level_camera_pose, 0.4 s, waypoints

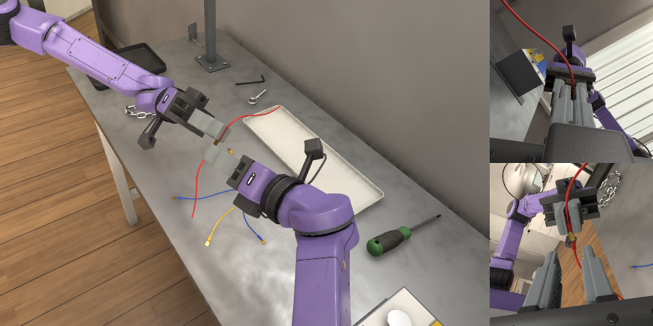R -21 418 406, -68 18 71, 54 78 32, 26. L -24 404 458, 67 -19 -72, -55 -78 -31, 4. Camera 1431, 4 72 69, 100 -5 0
R495604352432518571554578532026 L494601364567481428445422469004

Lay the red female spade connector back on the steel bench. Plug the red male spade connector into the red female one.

R498597334432518571554578532026 L490600368568510427453430447000
